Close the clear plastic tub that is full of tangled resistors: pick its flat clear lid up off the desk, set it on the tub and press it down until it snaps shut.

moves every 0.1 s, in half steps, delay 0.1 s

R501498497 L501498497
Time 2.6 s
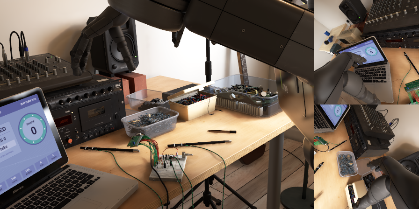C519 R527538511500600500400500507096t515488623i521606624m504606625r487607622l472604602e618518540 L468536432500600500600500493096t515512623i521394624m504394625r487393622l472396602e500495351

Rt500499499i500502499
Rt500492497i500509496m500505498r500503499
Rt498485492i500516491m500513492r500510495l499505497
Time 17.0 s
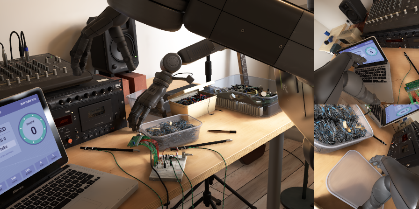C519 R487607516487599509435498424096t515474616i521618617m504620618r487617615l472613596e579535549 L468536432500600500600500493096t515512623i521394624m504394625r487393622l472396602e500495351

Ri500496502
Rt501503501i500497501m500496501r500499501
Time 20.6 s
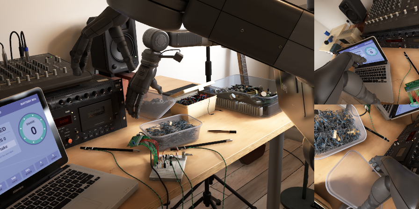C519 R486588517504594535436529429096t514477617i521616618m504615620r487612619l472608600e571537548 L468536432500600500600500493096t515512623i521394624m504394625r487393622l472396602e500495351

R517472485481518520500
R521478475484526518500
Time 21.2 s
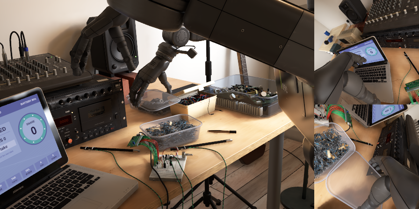C519 R492582509492598520416504445096t514477617i521616618m504615620r487612619l472608600e584529549 L468536432500600500600500493096t515512623i521394624m504394625r487393622l472396602e500495351

R513498452496536506500
R510498455498538505500
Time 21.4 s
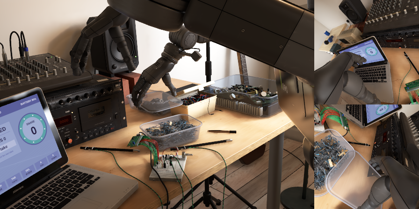C519 R494582504492598519410501456096t514477617i521616618m504615620r487612619l472608600e583530549 L468536432500600500600500493096t515512623i521394624m504394625r487393622l472396602e500495351

R505498460499538503500
R503498463499538503500
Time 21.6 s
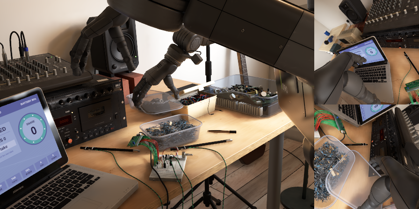C519 R495582499493598520405500469096t514477617i521616618m504615620r487612619l472608600e579533549 L468536432500600500600500493096t515512623i521394624m504394625r487393622l472396602e500495351

R498498468500538500500
R498498472500538500500
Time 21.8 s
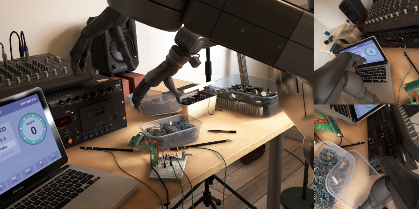C519 R495582496495598520402499482096t514477617i521616618m504615620r487612619l472608600e573537548 L468536432500600500600500493096t515512623i521394624m504394625r487393622l472396602e500495351

R500500476500536500500e439532487
R501500479501536502500e443526487
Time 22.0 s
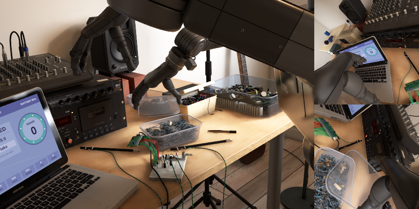C519 R495582493498598520400499496096t514477617i521616618m504615620r487612619l472608600e566540547 L468536432500600500600500493096t515512623i521394624m504394625r487393622l472396602e500495351

R504500480500538500500
R505502482500538500500
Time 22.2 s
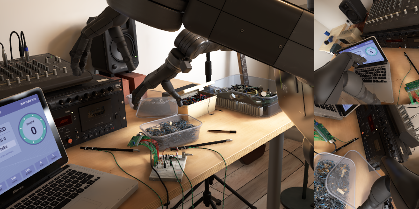C519 R495583492500598521400498509096t514477617i521616618m504615620r487612619l472608600e560543545 L468536432500600500600500493096t515512623i521394624m504394625r487393622l472396602e500495351

R505502487502536499500
R505502491502536499500
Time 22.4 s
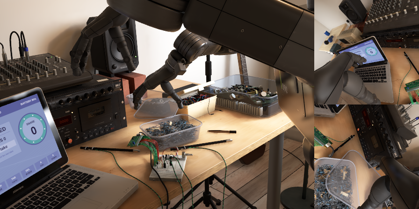C519 R495583490503598520403498523096t514477617i521616618m504615620r487612619l472608600e554546543 L468536432500600500600500493096t515512623i521394624m504394625r487393622l472396602e500495351

R506500493500538500500
R506502493500538500500e455506479
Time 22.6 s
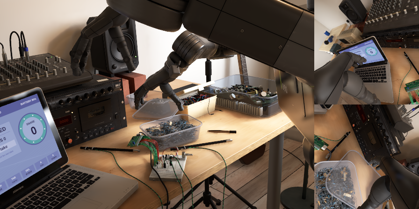C519 R496584489506598520407499536096t514477617i521616618m504615620r487612619l472608600e549549540 L468536432500600500600500493096t515512623i521394624m504394625r487393622l472396602e500495351

R509502491500536500500e455474484
R513502490501536497500e453436489
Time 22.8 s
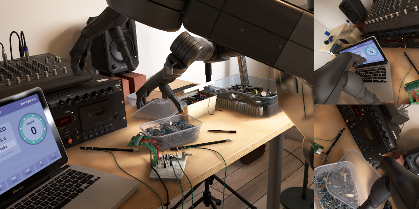C519 R496584489509598518413499549096t514477617i521616618m504615620r487612619l472608600e545547539 L468536432500600500600500493096t515512623i521394624m504394625r487393622l472396602e500495351

R517500490500536500500e456416487
R518500491500538500500e458420482
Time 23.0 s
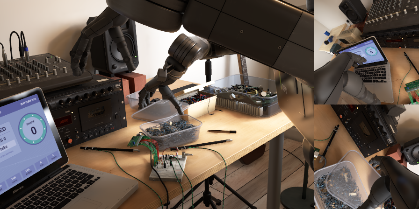C519 R498584488512598517420499559096t514477617i521616618m504615620r487612619l472608600e540538537 L468536432500600500600500493096t515512623i521394624m504394625r487393622l472396602e500494351

R522502490500538500500e461432479
R524502489500538500500e464444475
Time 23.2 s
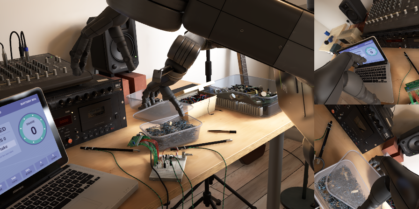C519 R500585487513598515428499570096t514477617i521616618m504615620r487612619l472608600e536531535 L468536432500600500600500493096t515512623i521394624m504394625r487393622l472396602e500495351

R524500489500532500500e471454476
R524500489500528500500e475468481
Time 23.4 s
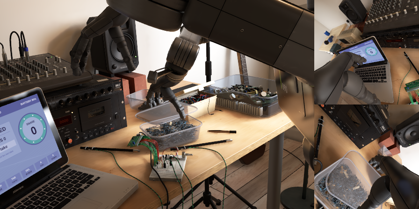C519 R502585486515598514436499577096t514477617i521616618m504615620r487612619l472608600e534528534 L468536432500600500600500493096t515512623i521394624m504394625r487393622l472396602e500494351

R522500490500520500500e482478484
R517500490501514497500e485488487
